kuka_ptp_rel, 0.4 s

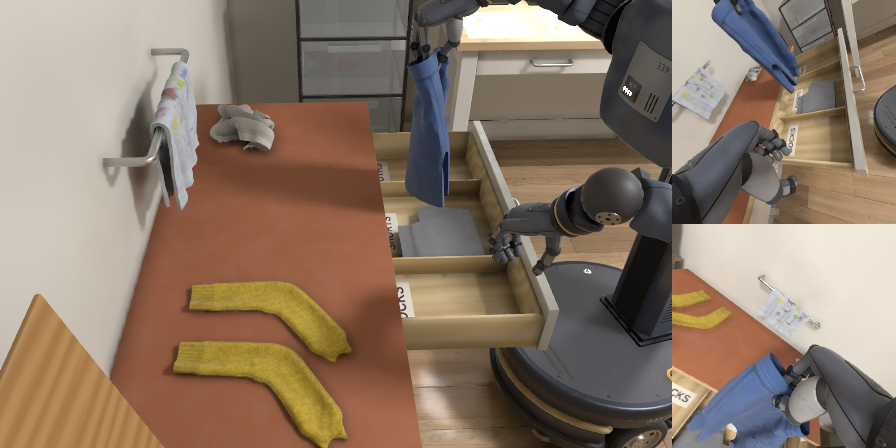R joints 112 25 -82 102 68 -103 86, 549 -72 1048, 13 -4 -99, 96 -26 14, 0, tips 15 31 124, 21 46 124, 5 46 125, -13 47 121, -28 48 110. L joints 78 67 -70 99 111 -71 -41, 507 277 870, 0 0 -100, -34 94 0, 31, tips 15 -24 124, 21 -69 125, 4 -70 125, -13 -70 122, -28 -72 109. Torso joints 535. Base. Camera 1002 911 1550, -21 -74 -63, -96 28 0

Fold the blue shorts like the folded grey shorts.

R: PTP_REL {A1 -0.56, A2 1.53, A3 -0.08, A4 1.37, A5 -0.36, A6 0.33, A7 -0.10}
L: GRIP(31.1)
